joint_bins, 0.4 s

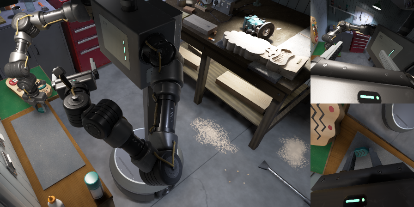R joints 74 39 -108 91 -62 -13 95, 489 -312 29, 0 0 -100, -71 70 0, 40. L joints 55 47 -21 126 -50 47 -83, 359 131 549, -35 -94 -7, -93 34 12, 110. Torso joints 816. Base. Camera 534 790 1056, -42 -53 -74, -79 61 0

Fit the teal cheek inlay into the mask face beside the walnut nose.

147 138 133 148 110 136 119 3 128 128 128 128 128 128 128 255 128 128 128 128
